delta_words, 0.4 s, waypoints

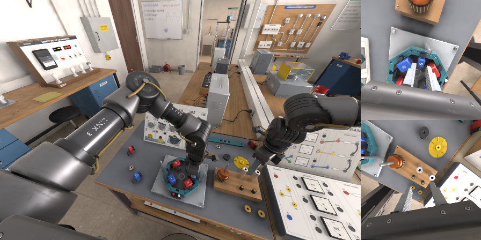R 333 478 269, 0 100 1, 87 0 49, 46. L 67 594 292, 0 100 0, -24 1 -97, 24. Base. Camera 691, 0 65 76, 100 0 0

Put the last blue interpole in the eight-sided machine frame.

R right 0 close 1 L left 64 up 51 away 21 ccw 22 open 13 B500500500
